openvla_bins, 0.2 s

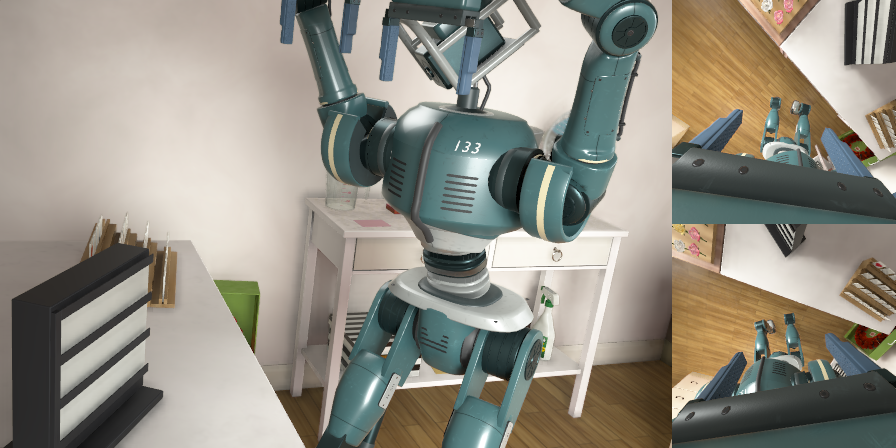R -33 -291 1200, -11 95 28, -79 -25 56, 110. L 118 -194 1011, -11 95 28, -79 -26 56, 110. Base. Camera 637, 11 -95 -28

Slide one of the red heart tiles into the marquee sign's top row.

125 130 130 128 129 128 255 128 128 128 128 128 128 255 128 128 128
